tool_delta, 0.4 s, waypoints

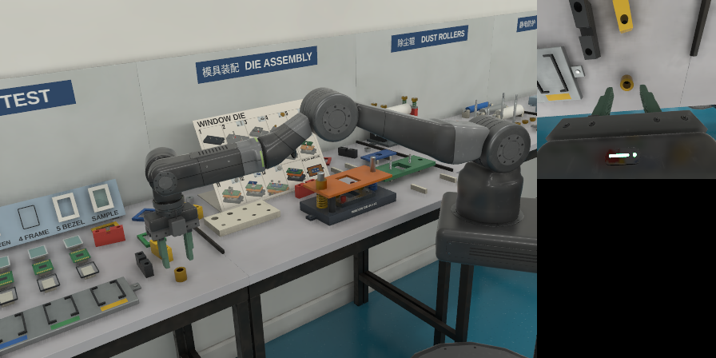R -248 543 957, 0 100 0, 85 0 53, 47. Base. Camera 600, -2 35 94, 100 7 0

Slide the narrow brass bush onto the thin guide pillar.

R501501540501500500500 B500500500
